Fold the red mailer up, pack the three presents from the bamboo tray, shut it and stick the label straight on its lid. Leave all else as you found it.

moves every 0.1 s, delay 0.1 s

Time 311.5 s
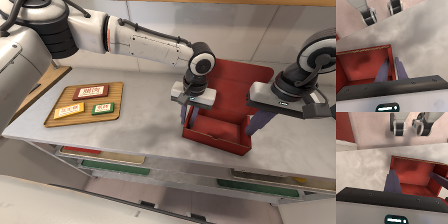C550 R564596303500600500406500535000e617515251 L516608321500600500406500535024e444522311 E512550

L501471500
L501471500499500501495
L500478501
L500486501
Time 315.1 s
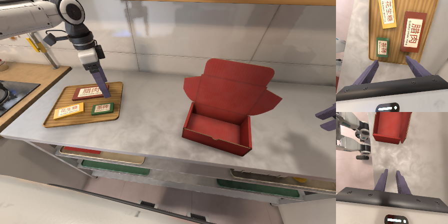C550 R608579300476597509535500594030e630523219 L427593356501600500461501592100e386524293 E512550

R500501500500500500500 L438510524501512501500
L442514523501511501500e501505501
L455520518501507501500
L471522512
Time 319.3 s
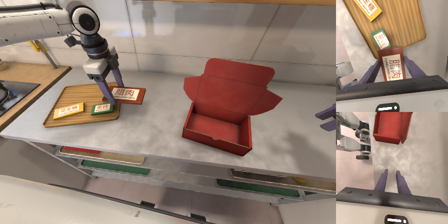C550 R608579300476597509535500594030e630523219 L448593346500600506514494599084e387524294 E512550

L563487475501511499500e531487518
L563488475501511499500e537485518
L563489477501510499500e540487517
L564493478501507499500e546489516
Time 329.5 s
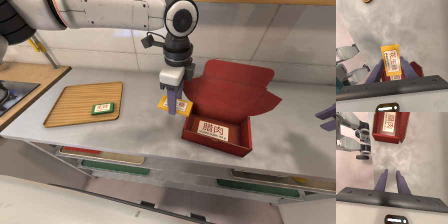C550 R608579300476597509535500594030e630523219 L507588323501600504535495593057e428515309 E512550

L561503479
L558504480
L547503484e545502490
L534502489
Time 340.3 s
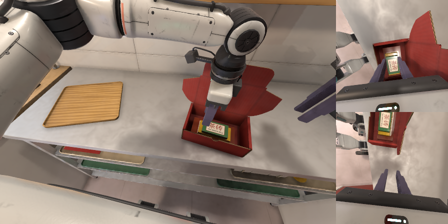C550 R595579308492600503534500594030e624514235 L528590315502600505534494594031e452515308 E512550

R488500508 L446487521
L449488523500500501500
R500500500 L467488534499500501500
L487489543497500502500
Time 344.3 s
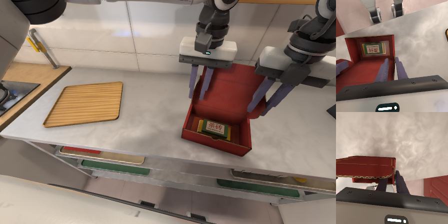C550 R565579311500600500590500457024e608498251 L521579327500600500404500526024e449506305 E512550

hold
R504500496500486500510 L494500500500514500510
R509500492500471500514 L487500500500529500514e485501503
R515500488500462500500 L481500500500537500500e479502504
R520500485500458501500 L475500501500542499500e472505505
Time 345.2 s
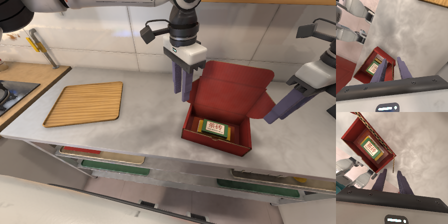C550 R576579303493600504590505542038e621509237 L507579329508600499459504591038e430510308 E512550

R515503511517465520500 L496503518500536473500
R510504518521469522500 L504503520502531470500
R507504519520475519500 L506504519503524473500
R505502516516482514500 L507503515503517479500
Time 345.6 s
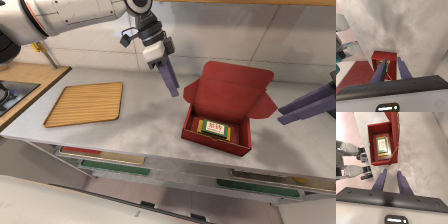C550 R583580308459589517552508585038e630524224 L505580336542590486516508598038e412527308 E512550

R502501510510490508500 L505501509502510487500
R500501504504495504500 L502501504501505494500
L501500500500502498500
hold
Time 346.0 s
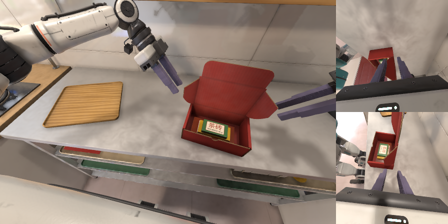C550 R584581312442579521535500594038e630529223 L507581341558579479534500594038e409536308 E512550

L500500500
hold
R499500501 L501500500
R491500504 L509500496
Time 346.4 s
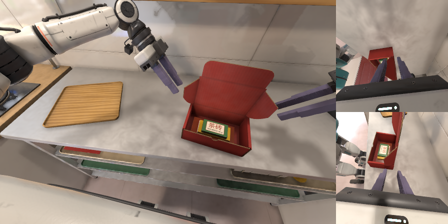C550 R584581312442579521535500594038e630529223 L507581341558579478535500594038e410536308 E512550

R482500508500499500500 L518500493500499500500e507495502
R478500509 L522500492
R477500509 L523500492
R477500508e496493511 L523500492
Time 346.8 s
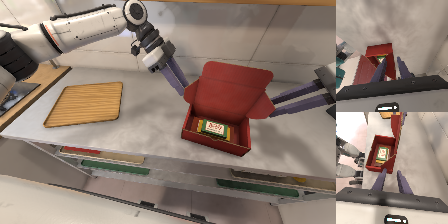C550 R576581316442579520534500594038e630527227 L514581338558579479534500594038e413535309 E512550

R477500508 L523500492
R478500508 L523500492
R479500508 L522500492
R482500507 L518500494
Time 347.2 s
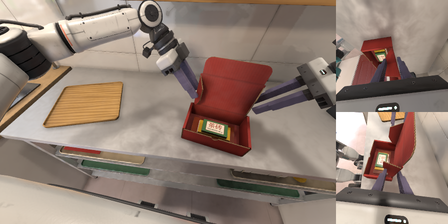C550 R567581319442579520533500594038e628525233 L524581334558579479534500594038e420535311 E512550

R486500505 L515500495
R491500505 L510500498e507496501
R496500505 L506500501
L503500502
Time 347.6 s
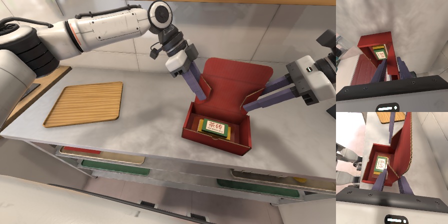C550 R561581321442579520533500594038e626523237 L530581333558579479534500594038e424534312 E512550

hold
hold
R500500500501500500462 L500500500500500500462
hold
hold
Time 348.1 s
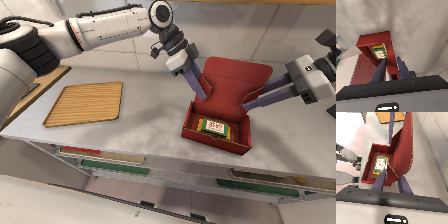C550 R561581322442579521533500594038e626524237 L530581333558579479534500594038e425533312 E512550

hold
hold
hold
R500500500500501500500
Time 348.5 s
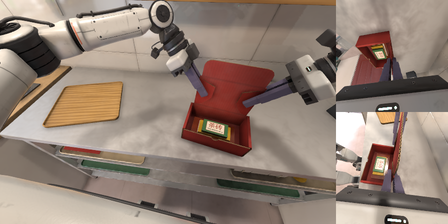C550 R561581322442579520533500594007e626524237 L530581333558579479535500594007e425533312 E512550

hold
hold
hold
R500500500500501500533
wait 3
R500500501
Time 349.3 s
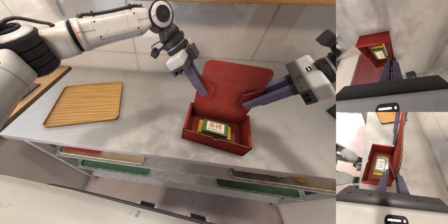C550 R561581322442579520533500594034e626524237 L530581333558579479534500594006e425533312 E512550

hold
R509498497
R525494491
R536485491503502496500e507497476
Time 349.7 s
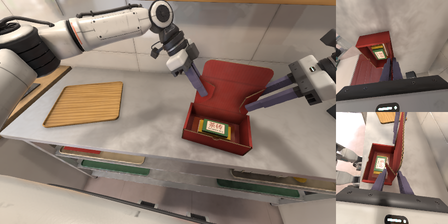C550 R564580320442579521534500594040e626524236 L530581333558579479534500594006e425533312 E512550

R539474496506505488500
R532462507510508479500
R520453520515512471500
R501453526515512469500
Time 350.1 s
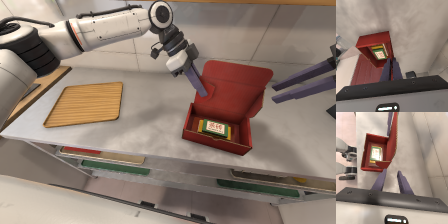C550 R579567321464586536540480589040e628521227 L530581333558579479534500594006e425533312 E512550

R480461526509508473500e470450532
R464474524501504478500
R453485521497502483500
R452491518496500487500
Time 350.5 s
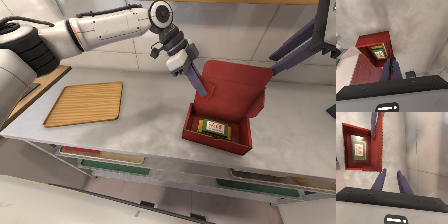C550 R569552332503589546536456582040e616501239 L530581333558579479534500594006e425533312 E512550

R459494514496500490500
R471496504497500493500
R483498489e488490500
R491500481499499501500e501493492
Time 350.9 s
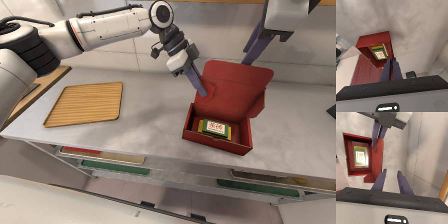C550 R553549336515590541531457585040e596490255 L530581333558579479534500594006e425533312 E512550

R495502483497499502500
R495505486494500502500
R494508486491500503500
R494512485489500504500
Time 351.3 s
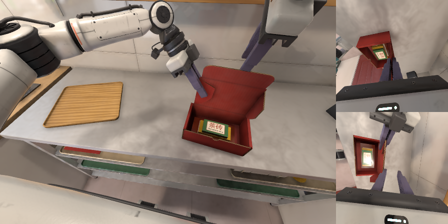C550 R551551329513592536531462587039e596489253 L530581332557579479536499593006e425533312 E512550

R494516485486500505500
R495520488484500506500
R496522491484500506500
R497522495486500505500
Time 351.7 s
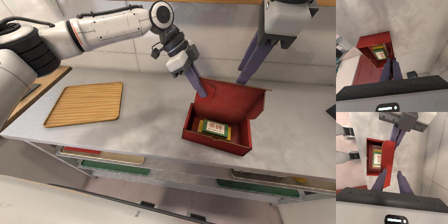C550 R549557324506598516534483593039e596492257 L530581332557579478536499593007e425533312 E512550

R498521498487500505500
R498520498491500504500
R498519497
R498515497499500500500
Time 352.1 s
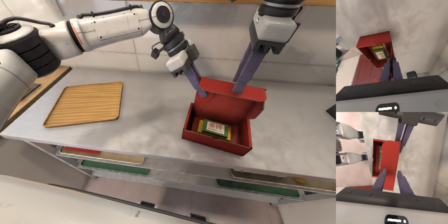C550 R548565322500600500534500594039e595498263 L530581332557579478536500593006e425533312 E512550

R500509499
hold
hold
R500504499
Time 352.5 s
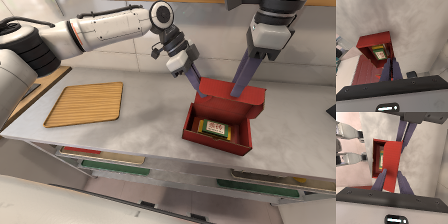C550 R548567322500600500534500594040e596499264 L530581333558579478536500593006e425533312 E512550

hold
hold
L500500502499498500523
hold
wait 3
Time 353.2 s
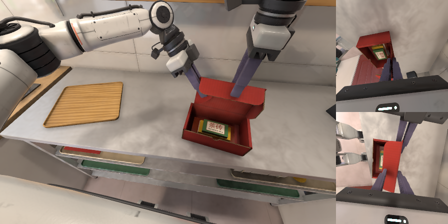C550 R548567322500600500534499594040e596499264 L530581333558579479535500594006e425533312 E512550

hold
L493500502
L479500504
L464501507
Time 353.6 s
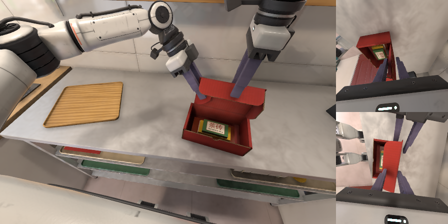C550 R547567322500600500534500594040e596499264 L529581333558579479534500594030e424534312 E512550

L455502510
L464509499502500504540
L486521477504500511540e490491496
L501525468504500514540e506486501
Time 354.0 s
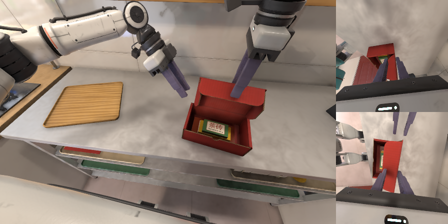C550 R548567321500600500534500594040e596500264 L513583335556580480533500594029e411535309 E512550

L505520472503501511540e509489502
L504513482502501507526
L502507491501500504500
L501503496
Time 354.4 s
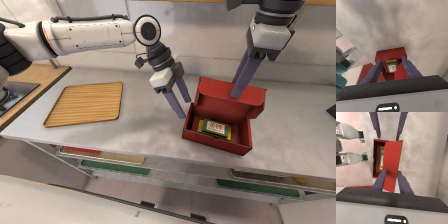C550 R548567321500600500534500594040e596499264 L513591323543589485534500594082e413530309 E512550

hold
hold
hold
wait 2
L501507500
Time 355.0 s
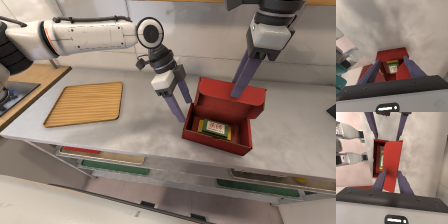C550 R548567321500600500534500594040e596499264 L514592322541590485534500594085e414530309 E512550

L501514500500499500500
R500504498500499500500 L501516501
R498506494e502497497 L500514501
R497509490 L499509500
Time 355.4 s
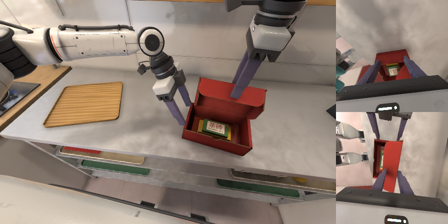C550 R547568321500600500533500594040e596500264 L514597322542589485533500594085e414533310 E512550

R496511489501499500500 L499509500
R496513487503500499500
R496515486505500498500
R496517487508500497500
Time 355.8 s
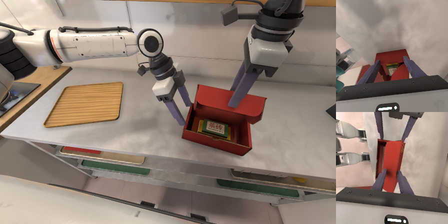C550 R545571315501600504533496594040e598499262 L514597323543589485533500594085e414533310 E512550

R496518488511500496500
R497518489512500496500
R497518490512500496500 L499509500
R498519492510500497500
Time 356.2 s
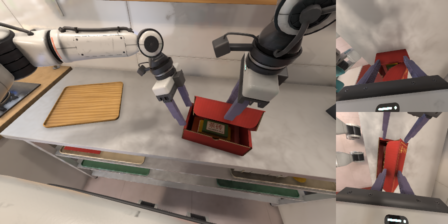C550 R543578309507597521532478592041e601496257 L514597323543589485533500594085e414533310 E512550

R498519494508500498500e495495499
R499519495506500498500
R499518497504500498500
R500517498503500499500
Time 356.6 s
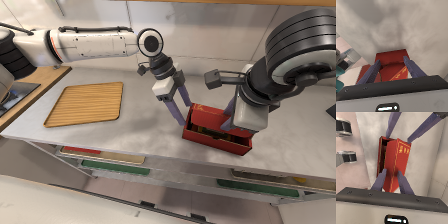C550 R542584306511594533530465589041e599493256 L514597323543589485533500594085e414533310 E512550

R500515499
R501511500
R500508500497500501509
R498509495492500502500
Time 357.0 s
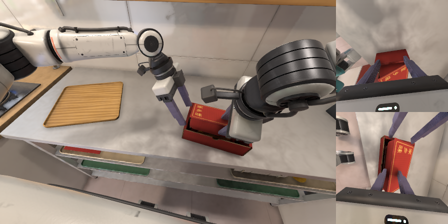C550 R542589304512593535530463588041e598494258 L514597323543589485533500594085e414533310 E512550

R497511489488500504500
R496511489486500505500
R498510492485500505500
R499509495485500505500
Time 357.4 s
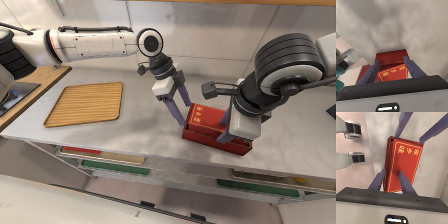C550 R540592300507598519532480593050e599498259 L514597323543589485533500594085e414533310 E512550

R499509497486500505500
R499508499490500504500
R500507500494500502500
hold
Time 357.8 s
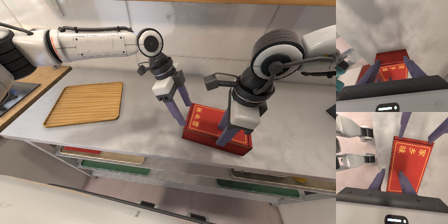C550 R540596299500600501533499595050e601504262 L514597323543589485533500594085e414533310 E512550

hold
hold
L502491504502499501460
R501499501500500500484 L506473509503498498460
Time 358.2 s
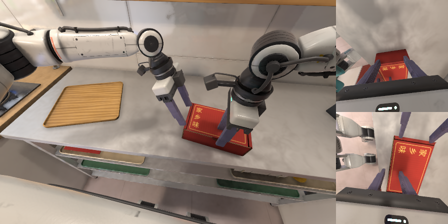C550 R540596299500600500532500595050e601505263 L514597323543589485533500595085e414533310 E512550

R504483501e502491492 L515464517505496493460
R510468500502500500500 L517471523507495491500
R531475499507500499500 L512483516505496493460
R553489499513501498500 L504495505502498498460
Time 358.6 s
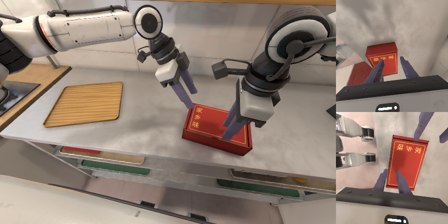C550 R544587299500600503532497595034e603501259 L520584330552585495527489596049e414530309 E512550

R562497499515501498500e545514443 L502500500501500500460e499496499
R563499498515501497500e542524439 L500501500500500500460
R562499498515500497500e539542437 L499500500500500500460
R563499499514500497500 L500500500500500500474
